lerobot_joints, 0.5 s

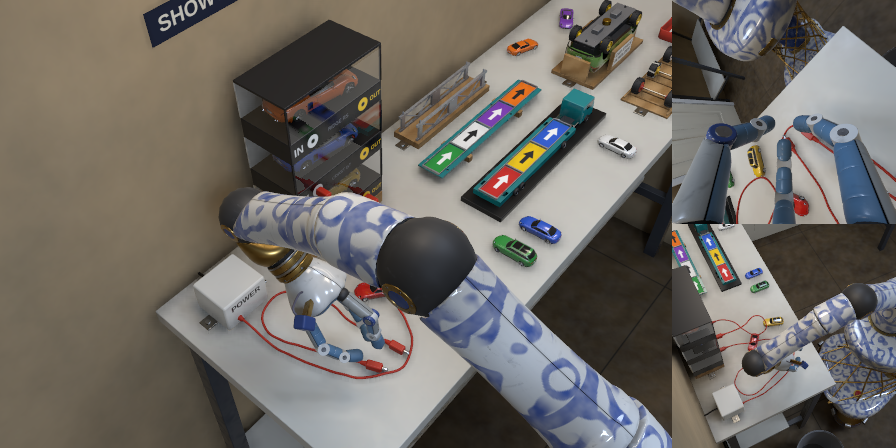R joints -23 49 -11 73 -2 101 -15, 455 82 105, -61 -31 -73, 65 34 -68, 25, tips 0 -20 147, 18 11 146, -18 10 147. Torso joints 466. Base. Camera -7 395 955, 58 -35 -73, -57 -82 -6
{"j1.pos": -22.7, "j2.pos": 48.6, "j3.pos": -11.4, "j4.pos": 73.0, "j5.pos": -1.5, "j6.pos": 101.0, "j7.pos": -15.3, "grip.pos": 18, "thumb_x.pos": 0.0, "thumb_y.pos": -20.2, "thumb_z.pos": 146.8, "index_x.pos": 17.9, "index_y.pos": 10.5, "index_z.pos": 146.4, "middle_x.pos": -17.5, "middle_y.pos": 10.4, "middle_z.pos": 146.7, "t1.pos": 466.2, "forward.pos": 0.0, "left.pos": 0.0, "turn_left.pos": 0.0}

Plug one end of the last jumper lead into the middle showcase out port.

{"j1.pos": -22.6, "j2.pos": 57.8, "j3.pos": -10.1, "j4.pos": 62.6, "j5.pos": -5.3, "j6.pos": 99.9, "j7.pos": -20.1, "grip.pos": 18, "thumb_x.pos": 0.0, "thumb_y.pos": -20.3, "thumb_z.pos": 146.8, "index_x.pos": 17.8, "index_y.pos": 10.5, "index_z.pos": 146.4, "middle_x.pos": -18.1, "middle_y.pos": 10.6, "middle_z.pos": 146.9, "t1.pos": 466.3, "forward.pos": 0.1, "left.pos": 0.1, "turn_left.pos": 0.0}
